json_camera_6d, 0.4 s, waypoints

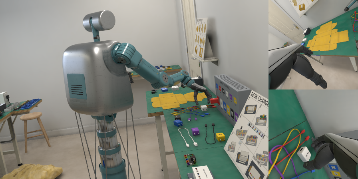R 461 86 2124, 13 96 -23, 99 -14 -4, 60, tips 15 9 125, 24 84 126, 6 84 126. L -58 -45 2335, 15 97 20, -70 24 -67, 96, tips 15 12 123, 21 -106 124, 4 -106 125. Base. Camera 1424, -15 -97 -20
{"right": {"position": [0.461, 0.086, 2.124], "rotation": [0.069, 0.223, 0.972, 0.989, -0.142, -0.037], "gripper": 0.060, "thumb": [0.015, 0.009, 0.125], "index": [0.024, 0.084, 0.126], "middle": [0.006, 0.084, 0.126]}, "left": {"position": [-0.058, -0.045, 2.335], "rotation": [0.694, 0.042, -0.719, -0.705, 0.242, -0.667], "gripper": 0.096, "thumb": [0.015, 0.012, 0.123], "index": [0.021, -0.106, 0.124], "middle": [0.004, -0.106, 0.125]}, "base": [0.000, 0.000, 0.000]}

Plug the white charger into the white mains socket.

{"right": {"position": [0.465, 0.111, 2.129], "rotation": [0.072, 0.229, 0.971, 0.988, -0.146, -0.038], "gripper": 0.050, "thumb": [0.015, 0.014, 0.125], "index": [0.024, 0.082, 0.126], "middle": [0.006, 0.077, 0.126]}, "left": {"position": [-0.058, -0.045, 2.335], "rotation": [0.694, 0.042, -0.719, -0.705, 0.242, -0.667], "gripper": 0.096, "thumb": [0.015, 0.012, 0.123], "index": [0.021, -0.106, 0.124], "middle": [0.004, -0.106, 0.125]}, "base": [0.000, 0.000, 0.000]}
